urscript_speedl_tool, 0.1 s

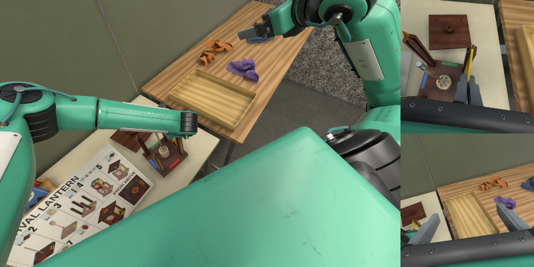R 159 206 481, -40 53 75, 79 -22 57, 110. L -136 597 404, -44 79 43, 70 0 72, 3. Base. Camera 799, 0 84 54, 100 0 0

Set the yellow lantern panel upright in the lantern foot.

speedl(in_tool([0.000, 0.000, 0.000, 0.00, 0.00, 0.00]), a=5) # right
rq_move(0) # right
speedl(in_tool([-0.036, -0.002, 0.041, 0.00, 0.00, 0.00]), a=5) # left
rq_move(255) # left
set_base([0.000, 0.000, 0.00])
